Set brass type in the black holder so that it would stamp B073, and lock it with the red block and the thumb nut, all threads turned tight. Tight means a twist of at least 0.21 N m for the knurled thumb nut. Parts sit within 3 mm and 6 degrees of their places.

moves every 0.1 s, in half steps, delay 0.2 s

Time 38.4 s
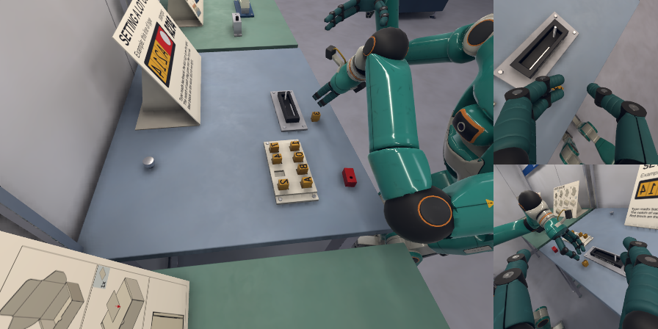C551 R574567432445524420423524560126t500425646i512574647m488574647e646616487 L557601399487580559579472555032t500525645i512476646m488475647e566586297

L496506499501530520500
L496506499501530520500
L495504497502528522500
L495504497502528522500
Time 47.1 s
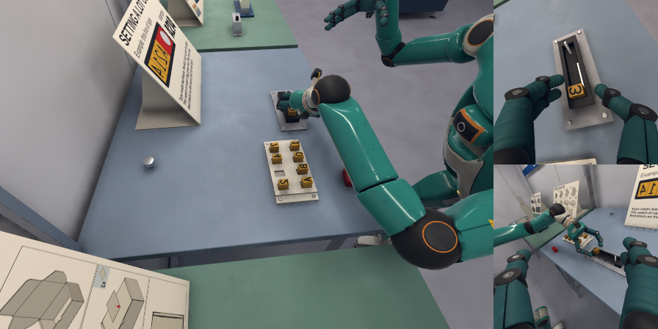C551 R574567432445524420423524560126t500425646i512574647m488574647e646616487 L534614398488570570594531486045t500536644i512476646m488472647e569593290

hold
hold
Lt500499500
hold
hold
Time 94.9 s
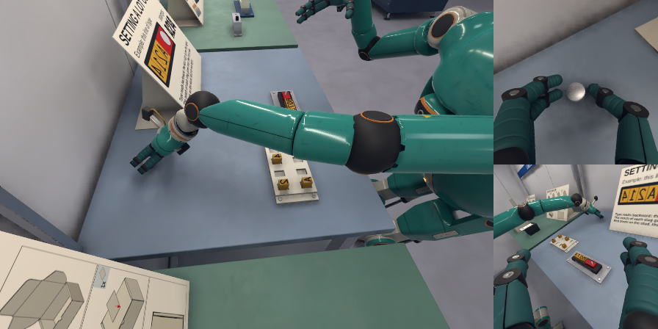C551 R555567444445524420423524560126t500425646i512574647m488574647e626616500 L437618352430571507533524591035t500526644i512474646m488474646e545567316

hold
Lt500491500m500509500
Lm500512500
hold
hold
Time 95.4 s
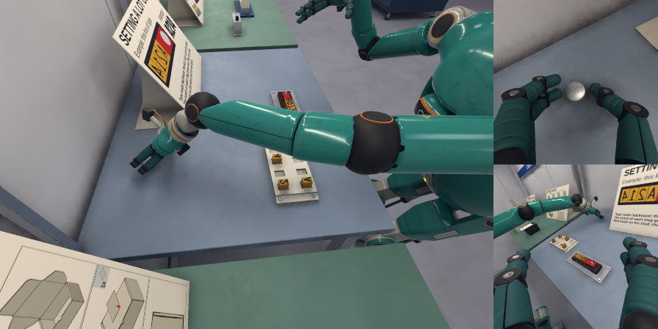C551 R555567444445524420423523560126t500425646i512574647m488574647e626616500 L437618352430571507533524591035t500526646i512471647m488475647e545567316

Lt500498500m500505499
Lt500497500m500507499
Lt500496499m500509498
Lt500495498m500510497
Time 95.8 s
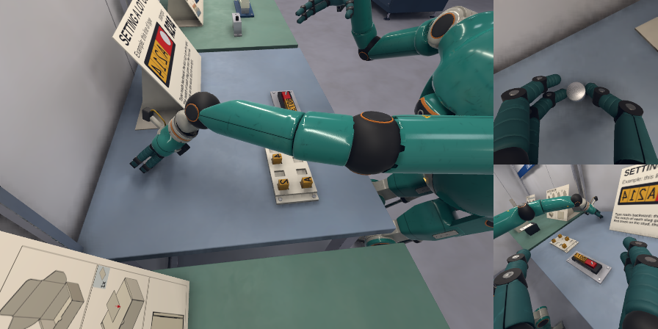C551 R555567444445524420423523560126t500425646i512574647m488574647e626616500 L437618352430571507533524591028t500522646i512471647m488482647e545567316

Lt500494498m500511496
Lt500493497m500512495
hold
hold
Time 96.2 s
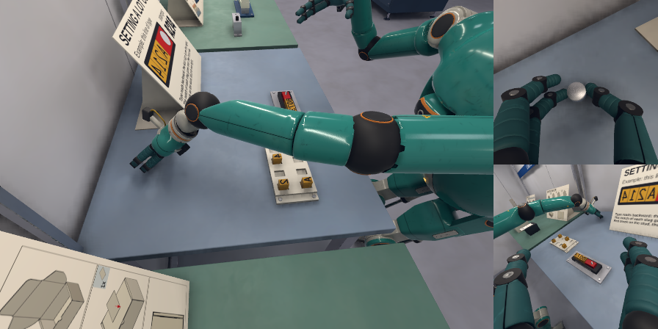C551 R555567444445524420423524560126t500425646i512574647m488574647e626616500 L437618352430571507533524591027t500522646i512471647m488483647e545567316

hold
L500486500
L500470500
L502452501
L510444506
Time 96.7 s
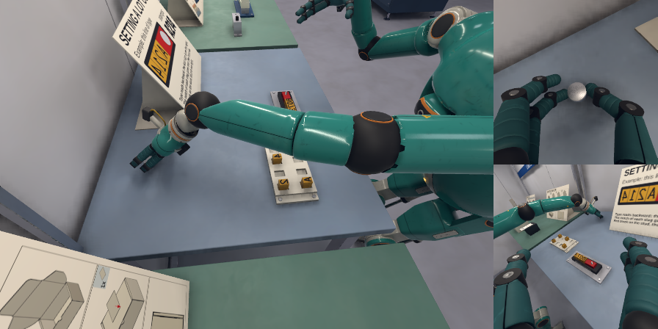C551 R555567444445524420423524560126t500425646i512574647m488574647e626616500 L437617352430571507533524591028t500522645i512471647m488484647e545566316

L525450516500502500500
L543468530500504500500
L563484544500504500500
L578494556500504500500
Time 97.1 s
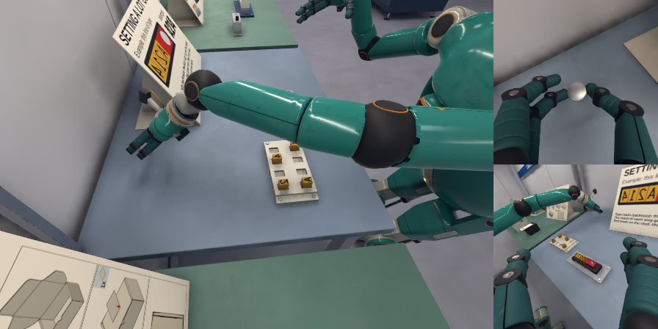C551 R555567444445524420423524560126t500425646i512574647m488574647e626616500 L438608353430571507533524591028t500522645i512471647m488484647e546559313

L584498561500506500500
L584500561500506498500
L584500561500506498500
L583500559500506500500
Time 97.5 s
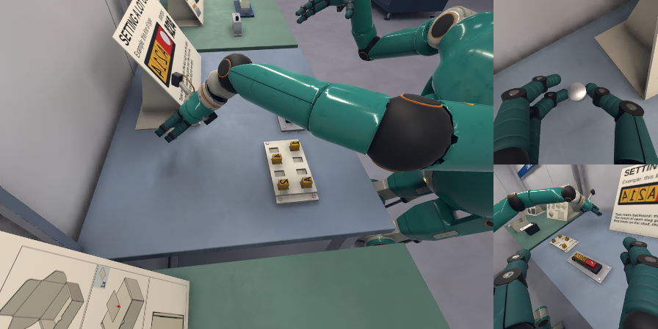C551 R555567444445524420423524559126t500425646i512574647m488574647e626616500 L455604365429570510537524590028t500522645i512471647m488484647e548552306

L584500561500506500500e504478509
L584500561500506498500e503476520
L584502561500506498500
L584502561500504498500
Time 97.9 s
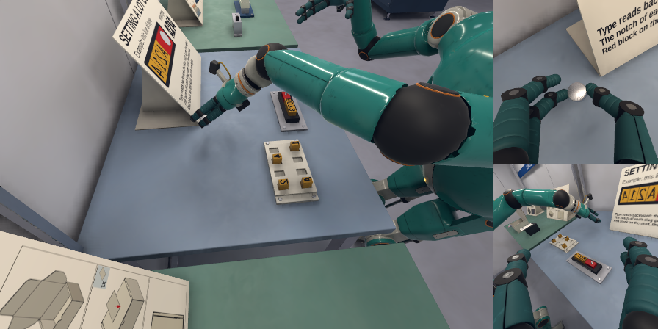C551 R555567444445524420423524559126t500425646i512574647m488574647e626616500 L474604379430570513541524588028t500522645i512471647m488484647e549548306

L584500561500504498500
L586500561500506500500
L586502561500506500500
L584500561500506498500
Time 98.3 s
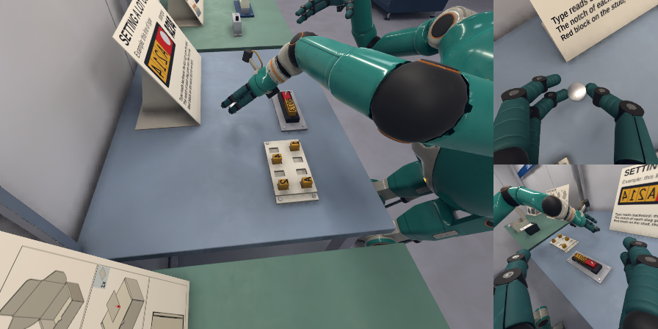C551 R555567444445524420423524559126t500425646i512574647m488574647e626616500 L493605392431571516544524587028t500522645i512471647m488484647e549544312

L583500559500506498500
L584502561500506500500e506488556
L584500561500506500500
L581500558
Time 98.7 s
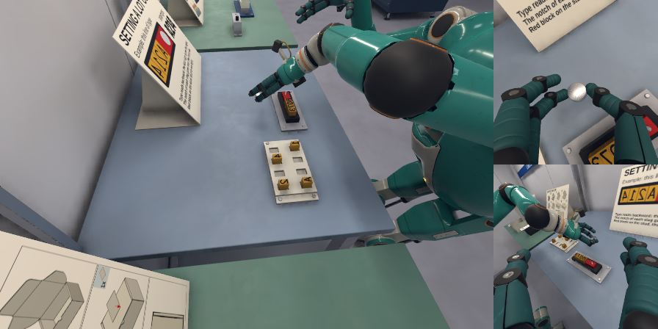C551 R555567444445524420423524559126t500425646i512574647m488574647e626616500 L511605405432571519548524584028t500522645i512471647m488484647e549543322

L565502545500504498500
L546500534
L523500517
hold
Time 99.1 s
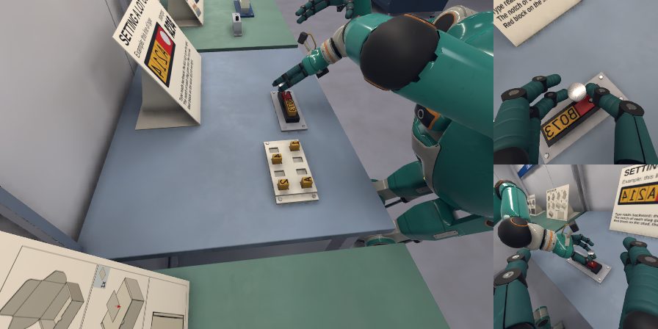C551 R555567444445524420423524559126t500425646i512574647m488574647e626616500 L528605417433571521551524583028t500522645i512471647m488484647e551541335

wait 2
L500500500
L500502500
L498508500500500502500
L498514500
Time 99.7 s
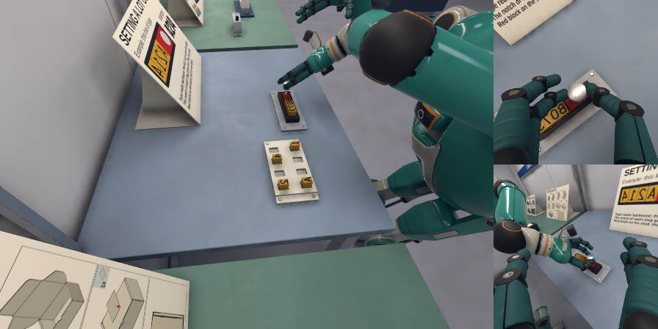C551 R555567444445524420423524560126t500425646i512574647m488574647e626616500 L531605420433571522551523582028t500522645i512471647m488484647e552541338

L500516500
L500512500
L500508500
L500504500
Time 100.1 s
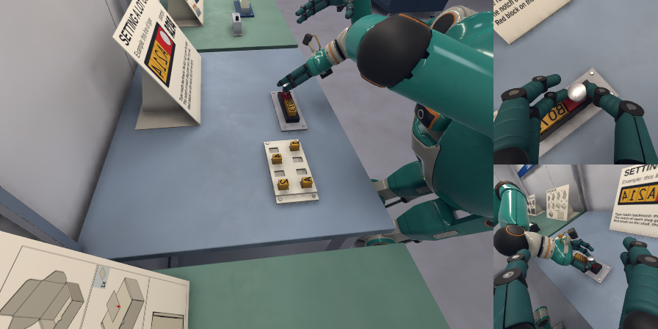C551 R555567444445524420423524560126t500425646i512574647m488574647e626616500 L531608420432570522551524583028t500522645i512471647m488484647e552543338

hold
hold
Lt500515500m500486500
Lt500520499m500488499
Lt500521498m500488498
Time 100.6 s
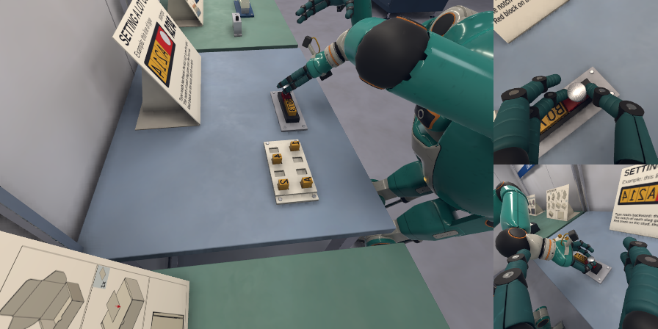C551 R555567444445524420423523560126t500425646i512574647m488574647e626616500 L531609420432570522551524583028t500522645i512471647m488483646e551544338

Lt500506500m500489500
Lt500495501m500494501
Lt500491501m500498501
Lm500501501
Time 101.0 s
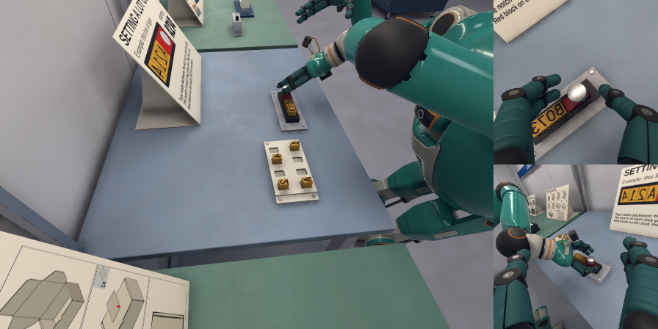C551 R555567444445524420423524560126t500425646i512574647m488574647e626616500 L531609420432570522551524583054t500541645i512471647m488469646e551544338

hold
hold
hold
L500500500497500495500t500496500i500503500m500504500
L498500500495500487500t500495500m500505500
